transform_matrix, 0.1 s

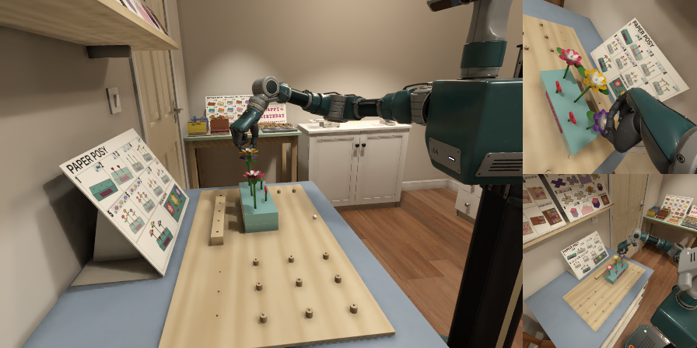R 602 -191 177, -1 0 -100, 71 71 -1, 0, tips 17 41 106, 20 51 107, 6 45 64, -10 43 57, -21 41 52. Base. Camera 490 691 404, 7 -94 -32, -100 -7 -3
matrix: -0.709 0.705 -0.011 0.602 0.705 0.709 -0.001 -0.191 0.007 -0.008 -1.000 0.177; gripper: 0.000; thumb: 0.017 0.041 0.106; index: 0.020 0.051 0.107; middle: 0.006 0.045 0.064; ring: -0.010 0.043 0.057; little: -0.021 0.041 0.052
base: 0.000 0.000 0.000

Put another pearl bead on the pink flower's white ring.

matrix: -0.709 0.705 -0.011 0.602 0.705 0.709 -0.001 -0.190 0.007 -0.008 -1.000 0.179; gripper: 0.004; thumb: 0.017 0.032 0.106; index: 0.018 0.061 0.107; middle: 0.006 0.044 0.071; ring: -0.010 0.041 0.065; little: -0.021 0.039 0.058
